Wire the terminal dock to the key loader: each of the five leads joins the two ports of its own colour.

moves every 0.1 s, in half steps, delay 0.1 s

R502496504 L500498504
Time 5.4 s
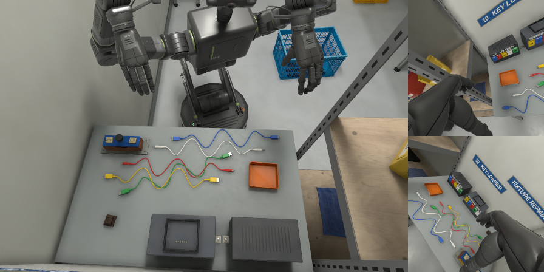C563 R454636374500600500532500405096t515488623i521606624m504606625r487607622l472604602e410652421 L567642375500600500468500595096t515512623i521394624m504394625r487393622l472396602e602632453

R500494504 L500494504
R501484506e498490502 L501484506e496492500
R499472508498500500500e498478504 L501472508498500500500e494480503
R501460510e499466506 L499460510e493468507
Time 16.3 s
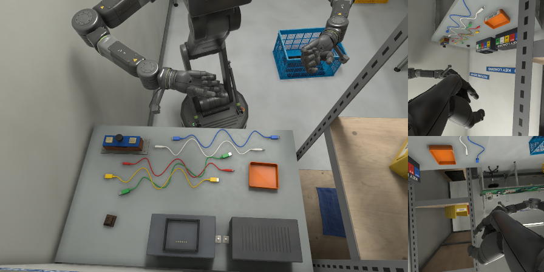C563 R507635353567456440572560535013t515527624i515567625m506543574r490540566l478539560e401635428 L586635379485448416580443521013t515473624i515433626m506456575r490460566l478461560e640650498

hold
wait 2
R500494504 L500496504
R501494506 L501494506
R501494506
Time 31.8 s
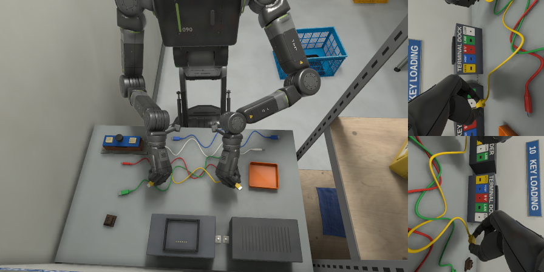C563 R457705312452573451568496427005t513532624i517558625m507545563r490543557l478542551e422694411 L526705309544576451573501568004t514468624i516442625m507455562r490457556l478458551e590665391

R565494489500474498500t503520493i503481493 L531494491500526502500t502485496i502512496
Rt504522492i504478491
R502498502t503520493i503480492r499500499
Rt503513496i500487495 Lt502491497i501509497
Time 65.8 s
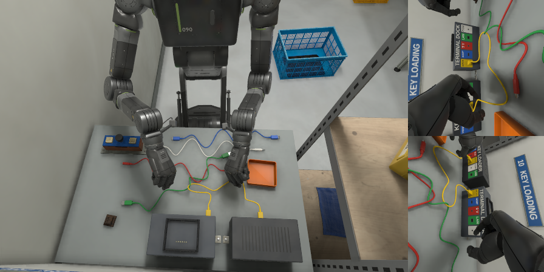C563 R455696309463583458569494428015t515526625i515568626m506543574r490540566l479539559e411685402 L530708314547575454567504575014t515474624i516432625m506456574r490460566l479461559e554699419

R425492516506536499500 L473510527500458500500e462502500
R425490514506538499500 L474508525500458500500e463498496
R423492514506538499500 L475512527498458500500e467498491
R425490516506536499500 L476510525498458500500e469494487
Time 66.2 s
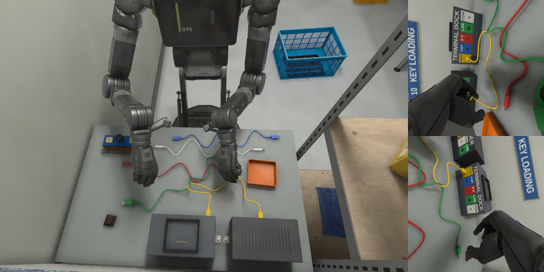C563 R440695312456585471549496413015t515526625i515568626m506543574r490540566l479539559e408685404 L525710320558575468544504590014t515474624i516432625m506456574r490460566l479461559e548699418

R425490516506536497500 L477512527500458500500e468492483
R427490516504536498500 L477510527500460500500e467488477
R427492514504536500500 L477510527500460500500e471486475
R439492512504530500500 L480508522500466500500e479486472
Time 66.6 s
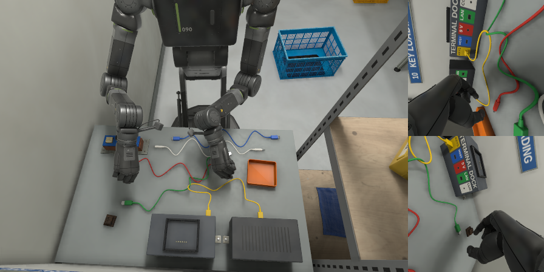C563 R426694316452586485527498404015t515526625i515568626m506543574r490540566l479539559e405685406 L520713325564575485518505598014t515474624i516432625m506456574r490460566l479461559e542697415

R451492509504524500500 L484506518500472500500e485486471
R475494507 L491504511500484500500e492492481
hold
hold
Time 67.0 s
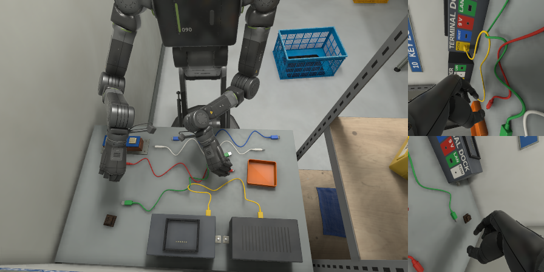C563 R419693317451587492517500401015t515526625i515568626m506543574r490540566l479539559e404685406 L518714328566575493505505600014t515474624i516432625m506456574r490460566l479461559e540696411

hold
R502498502
R500498502500502500500 L502498502
hold
L506500501
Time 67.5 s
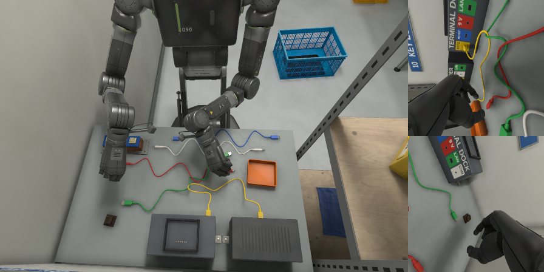C563 R419693317451587492516500401015t515526625i515568626m506543574r490540566l479539559e404685406 L518714328566575493505505600014t515474624i516432625m506456574r490460566l479461559e540696411

hold
hold
hold
hold
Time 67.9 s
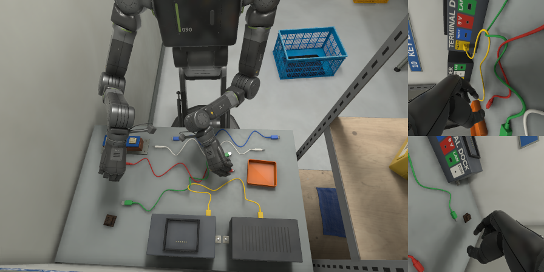C563 R419693317451587492516500401015t515526625i515568626m506543574r490540566l479539559e404685406 L519714328566575493505505600014t515474624i516432625m506456574r490460566l479461559e540696412

L500508502499500494500t500499500i500501500e504496496
L502518504501502486500t501490498i501510498m500500499r500500499l500499499e509496491
L502528504500502484500t500498500i500502500m500500501r500500501l500499500e513496491
L502530504501502488500t500492498i500508498m500501500r500499500e511498491
L502526502499500494500t501483494i502516494m500500497r500499498l500500498e511496493
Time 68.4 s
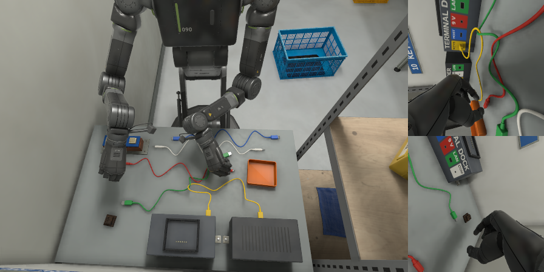C563 R419693317451587492516500401015t515526625i515568626m506543574r490540566l479539559e404685406 L519718328571570492506504600007t516469624i516437625m506456574r490460566l479461559e542695410

L502524502t499503501i499498501m500500501r499500500l500500501e511496493
L502514502m500500501r500500501
Lt500512503i498489503
Lt501509502
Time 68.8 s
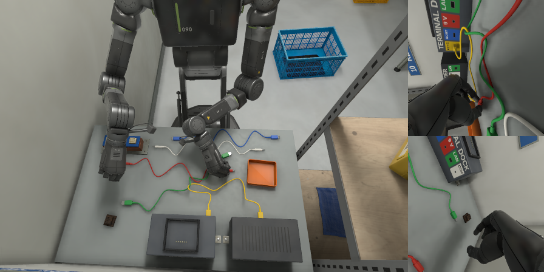C563 R419693317451587492516500401015t515526625i515568626m506543574r490540566l479539559e404685406 L519722328573568492507504600004t513467623i515439625m506457574r490460566l479461560e543694409

Lt502508502i499495501
Lt503507502i500496501
Lt503496501i501505500
L504504504t503494500i501507500
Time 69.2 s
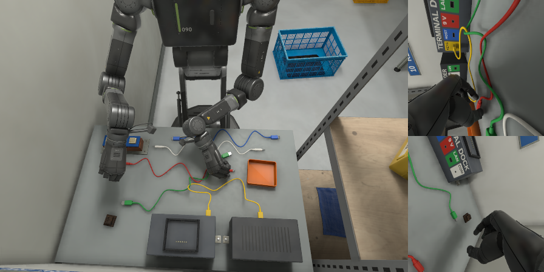C563 R419693317451587492516500401015t515526625i515568626m506543574r490540566l479539559e404685406 L519722328573568492507504600010t513471624i515434626m506457574r490459566l479461560e543694409

L504506504t502493500
Lt502492499i501508499
Lt502493499i501510499
Lt502493500
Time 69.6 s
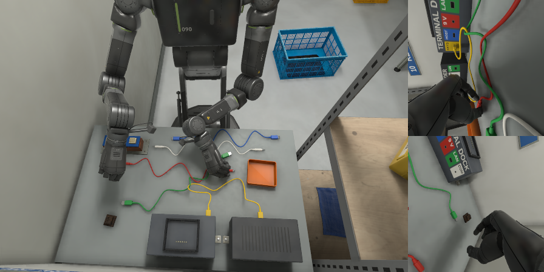C563 R419693317451587492516500401015t515526625i515568626m506543574r490540566l479539559e404685406 L518722328573568492507505600003t513465625i515437627m506457574r490459566l479461560e543694409

Lt502495500i502511499
Lt502499499i502509498
Lt502495497i502512496m500500498r500500498l500500498
Lm500500497r500500497
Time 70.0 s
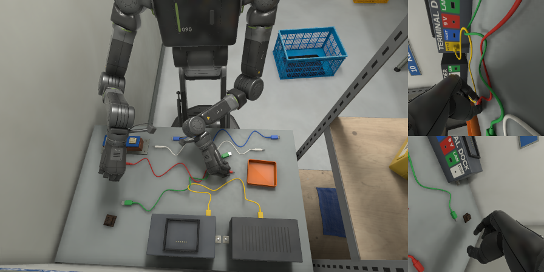C563 R419693317451587492516500401015t515526625i515568626m506543574r490540566l479539559e404685406 L518722327573568491507505600000t513462625i515440627m506457574r490459566l479461560e543694409

Lt502493498i502513496m500500497l501500497
Lt501494499m500500497r500500497
L505498508m500500497r500500497l501500498
L505484508m500500497l500500498
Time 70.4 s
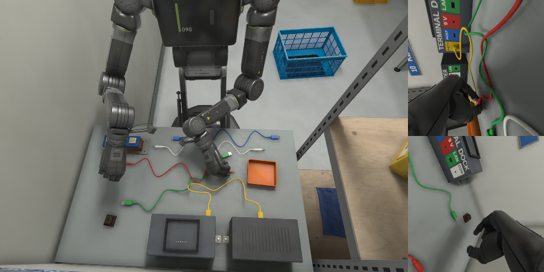C563 R419693317451587492516500401015t515526625i515568626m506543574r490540566l479539559e404685406 L519722327573568491507505600000t514461624i515440627m506456571r490459563l479461557e544694409

L505472508502504502500m500500497r500500497l500500498
L503466508502512504500i502509497r500499498
L503474514503522506500t501494498l500499499
L506486519503532508500i501508498
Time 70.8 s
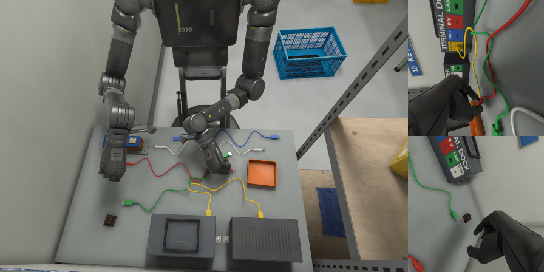C563 R419693317451587492516500401015t515526625i515568626m506543574r490540566l479539559e404685406 L519717329571569489511504599000t514463625i516443626m506456567r490459560l479460555e547695410

L509492525505540510500r499500500
L509496525505544510500m500500501
L509496525505544510500
L508496523505542510500
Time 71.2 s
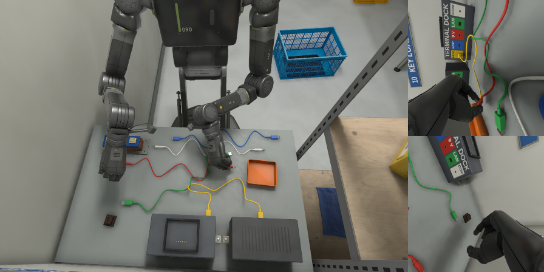C563 R419693317451587492516500401015t515526625i515568626m506543574r490540566l479539559e404685406 L520716332562574474537502593000t515463625i516442627m506456568r490459560l479460554e560697416

L508494523505542510500e578492520
L508496523505542510500
L508496523505542510500
L508496523505542510500
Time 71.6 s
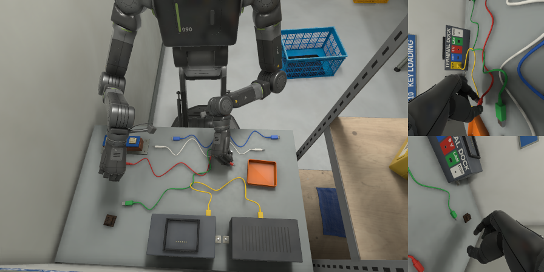C563 R419693317451587492516500401015t515526625i515568626m506543574r490540566l479539559e404685406 L521716336549578461561502579000t515463625i516442627m506456568r490459560l479460554e574696420

L508500521505538510500
L508508517503530508500
L505516512503520506500
L503522506t499494498r500500501
